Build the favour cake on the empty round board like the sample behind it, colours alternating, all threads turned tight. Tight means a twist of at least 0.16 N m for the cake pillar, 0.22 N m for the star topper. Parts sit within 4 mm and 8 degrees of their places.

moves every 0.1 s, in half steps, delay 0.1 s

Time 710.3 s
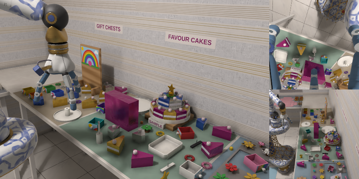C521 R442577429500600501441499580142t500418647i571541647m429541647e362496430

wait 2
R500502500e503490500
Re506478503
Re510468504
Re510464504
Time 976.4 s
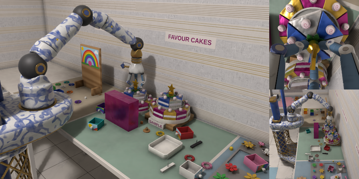C521 R504622574500600500595500532022t500479645i515510644m485509644e437522546

R496500502500620500500
R496500502500618500500
R497500503500620500500
R497500503500622500500
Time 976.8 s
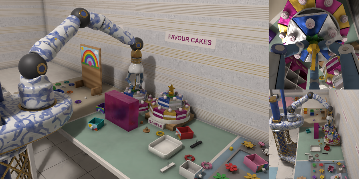C521 R504622573500600500591500458022t500480645i516509644m485510644e434524549

R497500503500620500500e482522527
R499500504500622500500
R499500504500620500500
R499500504500620500500
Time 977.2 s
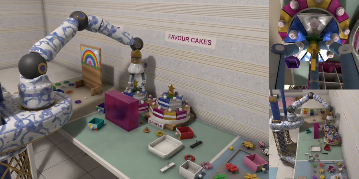C521 R504622573500600500515500401021t500480645i516509644m485510644e430529555

R500500503500618500500i490493495m508491495
R500500503499598499500
R500500503500576500500e490520516
R503500503500542500500
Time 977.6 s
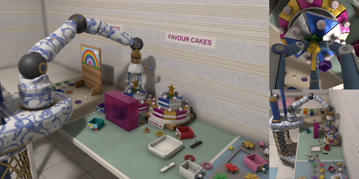C521 R503622574500600500442500418022t500480645i516509645m485509644e428533559

hold
R501500501
hold
Rt500506498i492494496m506493496
R501498501t500502499i497498499m502498499
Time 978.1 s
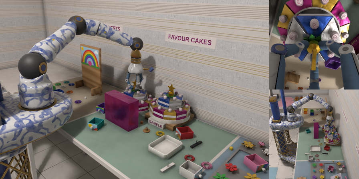C521 R503622574500600500433500426022t500480645i516510645m485510644e428534559

R501496501500494500500t500499500i501500500m499500500
R501496501500472500500t500499500i501500500m499500500
R501494501500446500500t500498500i501500500m499500500
R500494500500416500500t500498500i501500500m499500500
R500494500500394500500t500499500i501499499
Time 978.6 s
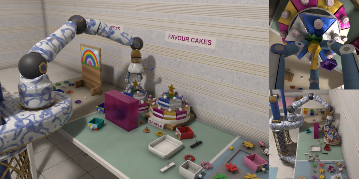C521 R504621574500600500454500411027t500478645i518512646m482511645e429531557

R500498500500386500500m500500499
R500498500501384501500i500499499e512482481
R500500500501384501500
R500500500500384500500
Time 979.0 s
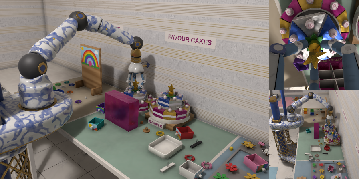C521 R504620574500600500524500403029t500477645i519512645m482511644e431528554

R500498500500382500500
R499498501500382500500
R501500501501382501500
R500500500501382501500m501500500e515488481
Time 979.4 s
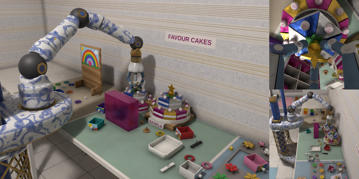C521 R504620574500600500593500464029t500477645i519511645m481511644e435523548

R500500500500384500500
R499500501500384500500m502501500
R500498500500384500500m502500500
R501498501500382500500
